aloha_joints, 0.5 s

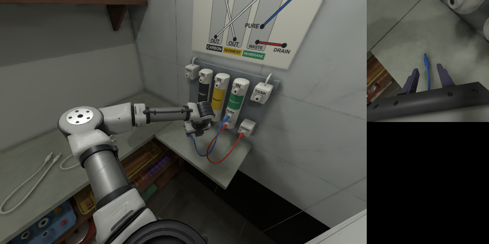R joints -28 104 94 120 -75 -80 -94, 690 -228 57, 42 -2 -91, -2 -100 1, 46. Torso joints 573. Base. Head -19 41. Camera 250 -27 553, 72 -24 -66, -32 -95 0
[-0.487, 1.808, 1.636, 2.093, -1.308, -1.397, -1.639, 0.41, 0.573, 0.000, 0.000, 0.000, -0.324, 0.716]

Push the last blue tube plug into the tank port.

[-0.489, 1.804, 1.642, 2.089, -1.300, -1.395, -1.640, 0.41, 0.573, 0.000, 0.000, 0.000, -0.326, 0.717]
